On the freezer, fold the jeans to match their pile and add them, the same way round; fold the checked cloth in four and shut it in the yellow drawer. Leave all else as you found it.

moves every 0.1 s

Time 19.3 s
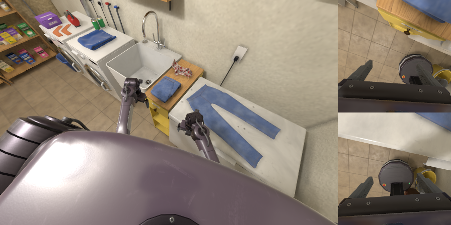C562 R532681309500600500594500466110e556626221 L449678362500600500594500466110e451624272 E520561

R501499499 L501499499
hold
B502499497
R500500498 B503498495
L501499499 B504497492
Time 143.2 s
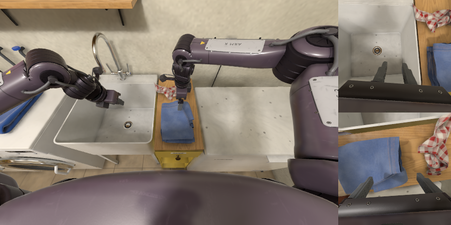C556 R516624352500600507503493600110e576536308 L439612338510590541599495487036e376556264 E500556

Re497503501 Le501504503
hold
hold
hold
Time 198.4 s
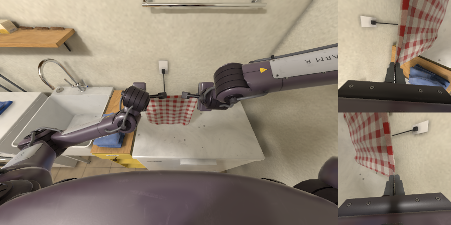C556 R537607346499571571500429571002e602519288 L469606346486570570500571430002e400594279 E500556

hold
hold
hold
hold
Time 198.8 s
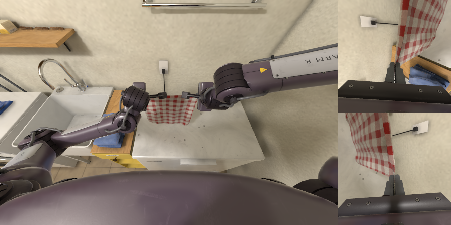C556 R537607346499571571500429571002e602519288 L469606346486570570500571430002e400594279 E500556

hold
hold
hold
hold
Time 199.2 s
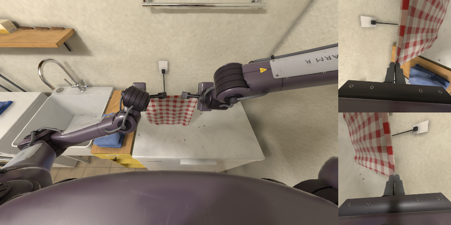C556 R537607346499571571500429571002e602519288 L469606346486570570500571430002e400594279 E500556

hold
hold
hold
hold
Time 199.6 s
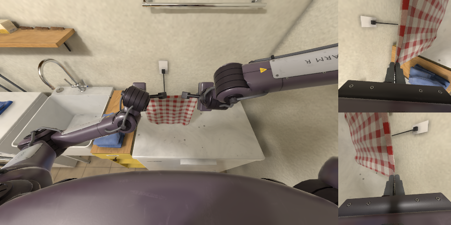C556 R537607346499571571500429571002e602519288 L469606346486570570500571430002e400594279 E500556

hold
hold
R500503494 L499503494499500500500
R501507489499500499500 L499508489498501500500
R501512485498500499500e503513506 L498513485498501499500
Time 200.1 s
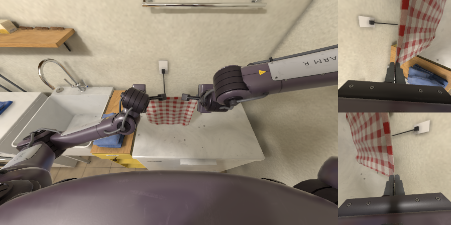C556 R537608344499571570500430571002e601519289 L469608344486571569500570428002e399595278 E500556

R501517483497500500500 L498516483497501499500
R502521487497501500500 L499520487497501499500
R502523492496501500500 L499523493497501499500
R501524496496500499500 L499524497497500500500
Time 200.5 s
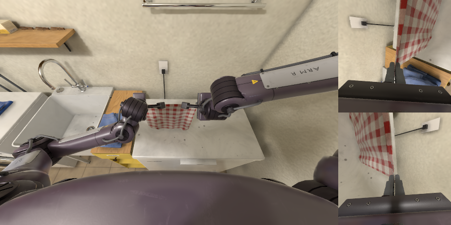C556 R538617340499575566500434575002e602526292 L468617339489574566500567425002e398598273 E500556

R501524500497500499500e501518507 L499524500497500500500
R501523504e504523506 L499523504497500500500
R502521509499500500500 L500521508
R502519513499500500500 L500518513499499501500
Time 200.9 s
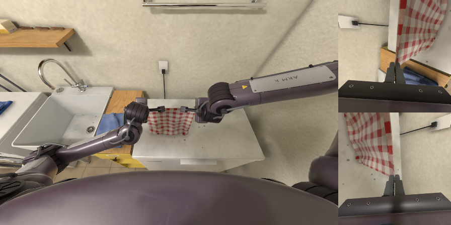C556 R538627341499577564500436577002e603534294 L469627341490577563500564423002e401604268 E500556

R501516516499500500500 L499516516
R500515518499500499500e500516504 L499515518499500500500
R500515519499500499500e500518504 L499515519
R501515519e498514504 L499515518
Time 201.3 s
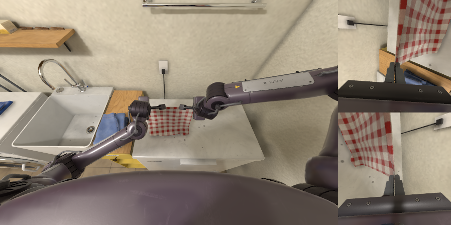C556 R538635349499578562500438578002e603540296 L469634349490578562500562422002e412614263 E500556

R501514518499500500500 L499515518499500501500
R501514517 L498515518
R501515518 L498515518e534515491
R501516518499500500500 L498515517500499500500
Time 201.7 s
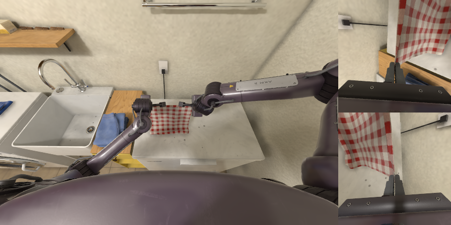C556 R538642357499579561500439579002e600544298 L468641357490579561500561421002e424621258 E500556

R501515518 L498516517499499500500
R500515518 L498515518
R500515518499501499500 L498516518
R501515518 L498515518499500500500
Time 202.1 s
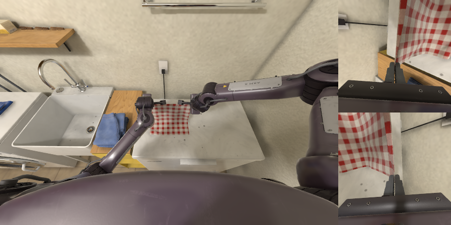C556 R537649365499580560500440580002e596548301 L468648365489579560500560420002e435624257 E500556

R500514519 L498515518
R501514519500500500500e493517504 L499514518
R501513519e493517504 L499514519
R502513519499500500500 L499512520
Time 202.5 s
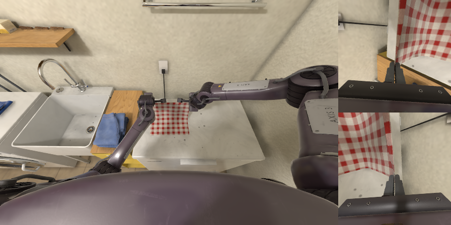C556 R537655374499581559500441581002e593554303 L468655373489580559500559419002e442624259 E500556

R501511520 L498511520499500500500
R500511521 L498512520
R500511521 L498511520
R501511521 L498510521
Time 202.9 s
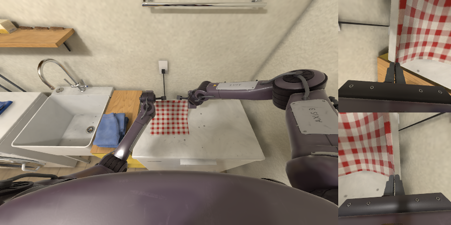C556 R537661383499581558500442581002e587558305 L468661382490581558500558419002e448621265 E500556

R501509521 L499510521
R501508522 L499509521
R501508521 L498508520
R501506517 L498506517
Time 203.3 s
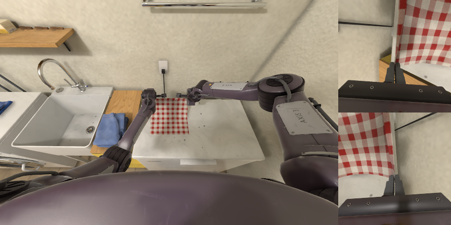C556 R537665392499581558500442581002e581563307 L468665392490581558500558419002e451617272 E500556

R501503512 L499503511
R501499506 L499500504
hold
hold
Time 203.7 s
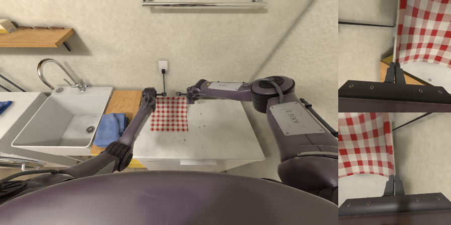C556 R537667395499581558500442581002e578565307 L468666395490581558500559419002e452616275 E500556

hold
hold
hold
hold
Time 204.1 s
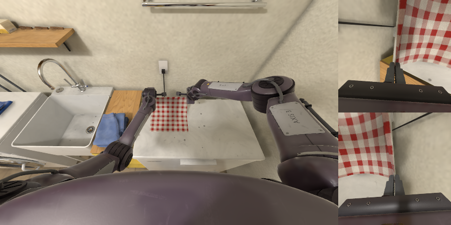C556 R537667396499581558500442581002e578565308 L468666395490581558500559419002e452616275 E500556

hold
hold
hold
R501498494501500499500e499498500 L498498494
R501497487e503495500 L498498488501499500500
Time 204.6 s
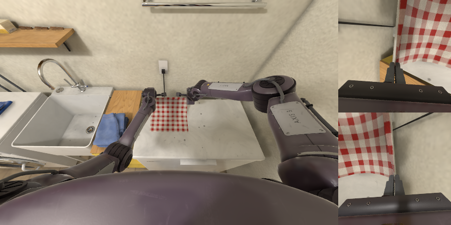C556 R537667394499581559500441581002e579565307 L468666393490581558500559419002e452616274 E500556

R501496481501500500500 L499497480
R501497476501500500500 L499497476501500501500e498509482
R502498474 L499498475502500501500
R502499475502501499500 L499500475
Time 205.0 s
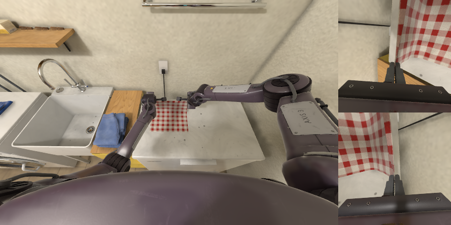C556 R537666384499580560500440580002e585562306 L468666384489579560500561421002e450621266 E500556

R501501476 L499502475
R500503476501500500500 L498503475501500500500
R501505476501500500500 L498504476
R501505476e511509493 L499505476
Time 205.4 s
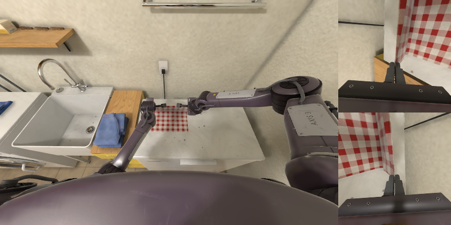C556 R537668374499579561500439579002e590562304 L468667374490578561500562421002e447624256 E500556

R501507476 L499507476501499500500
R502509477501500500500 L499510477
R501511478 L498511478501500500500
R501512479501500499500 L498512479
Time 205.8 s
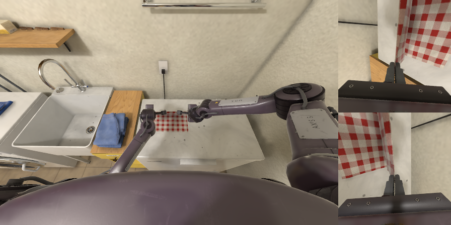C556 R537672365499578562500438578002e594566301 L468672364490578562500563422002e444626248 E500556

R501513479501500499500 L498514479
R501514480e505515493 L499514481501499501500
R501516481501500500500 L499516481
R501517483502500500500 L499517482501500500500e501501485
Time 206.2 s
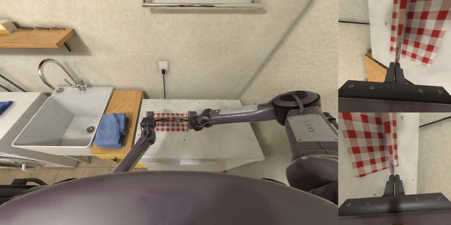C556 R537679357499577563500437577002e596571299 L469679356489577563500563423002e442627241 E500556

R501518484e499515496 L498518483e502501486
R501519484e501518493 L498519484501500500500
R501519485e498517495 L498520486
R501520486e497517495 L499521486
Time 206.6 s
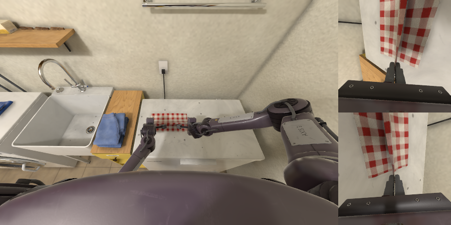C556 R537687350499577564500436577002e596577297 L468687350489576564500564423002e442627235 E500556

R501521488e497519493 L499521487
R501520490 L499520489
R501516492 L499517492
R501512495 L498513495
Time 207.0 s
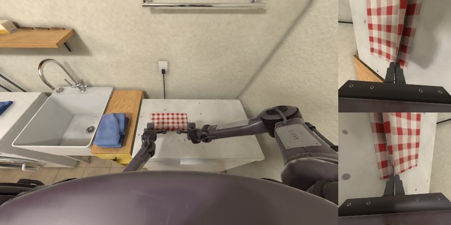C556 R537696346499577564500436577002e594583295 L468695346489576564500564423002e442627232 E500556

L498506497
R501501499
hold
hold
R500501501 L499501501
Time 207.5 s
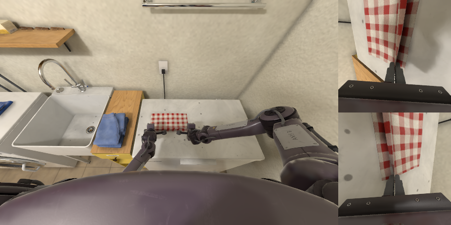C556 R537697346498577564500436577002e593584295 L468696346489576564500564423002e442627232 E500556

R500502503 L500503503
R499502504500501499500 L500502504499500500500
R499501504499501499500 L501501504498500500500
R499500502
